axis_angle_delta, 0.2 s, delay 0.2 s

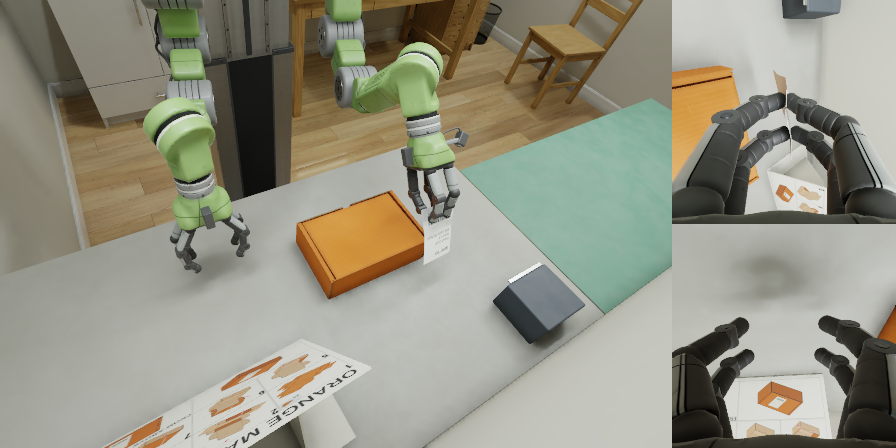R 492 -294 946, 21 0 -98, 2 100 0, 66, tips 19 -41 147, 18 41 147, -18 41 147, -18 -41 147. L 645 91 1039, 62 -1 -78, 78 -11 62, 0, tips 18 7 147, 18 -5 147, -18 0 143, -18 14 144. Base. Camera 910 -346 1554, -49 38 -78, 49 86 11

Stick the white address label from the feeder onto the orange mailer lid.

right position: 0.0 0.0 0.0; rotation: -0.51 -0.86 -0.02 0.1; gripper: 6.6; index: 0.0 0.1 0.0; middle: 0.0 0.0 0.0; ring: 0.0 0.0 0.0
left position: -7.9 -8.4 0.2; rotation: 0.54 -0.55 -0.64 4.4; thumb: 0.0 -0.9 -0.4; index: 0.0 1.3 -0.6; middle: 0.0 0.5 -0.2; ring: 0.0 -0.5 -0.2
base: 0.0 0.0 0.0
